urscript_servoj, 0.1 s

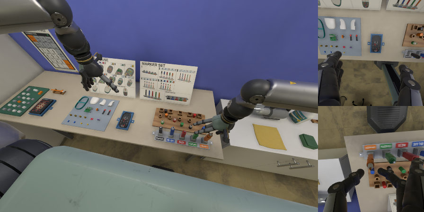R joints 105 49 -115 129 -73 -2 75, 404 -225 164, 0 0 -100, -4 100 0, 30, tips 0 -25 145, 23 95 136, 0 23 147, -23 101 131. L joints 146 60 -138 116 -82 24 -134, 447 377 329, 0 0 -100, 0 -100 0, 126, tips 0 76 145, 23 -74 147, 0 -74 147, -23 -74 147. Torso joints 813. Base. Camera 126 16 710, 57 12 -81, 21 -98 0
servoj([1.8265, 0.8587, -2.0125, 2.2494, -1.2778, -0.0293, 1.3091]) # right
rq_move(194) # right
set_thumb([0.000, -0.025, 0.145]) # right
set_index([0.023, 0.095, 0.136]) # right
set_middle([0.000, 0.023, 0.147]) # right
set_ring([-0.023, 0.101, 0.131]) # right
servoj([2.5566, 1.0444, -2.4090, 2.0263, -1.4388, 0.4128, -2.3303]) # left
rq_move(0) # left
set_thumb([0.000, 0.076, 0.145]) # left
set_index([0.023, -0.074, 0.147]) # left
set_middle([0.000, -0.074, 0.147]) # left
set_ring([-0.023, -0.074, 0.147]) # left
set_torso([0.813])
set_base([0.000, 0.000, 0.0000])

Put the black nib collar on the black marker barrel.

servoj([1.9185, 0.8453, -2.0594, 2.2657, -1.2600, 0.0320, 1.3292]) # right
rq_move(193) # right
set_index([0.023, 0.100, 0.131]) # right
set_ring([-0.023, 0.103, 0.129]) # right
servoj([2.5553, 1.0437, -2.4092, 2.0250, -1.4379, 0.4125, -2.3307]) # left
set_base([0.000, 0.000, 0.0003])
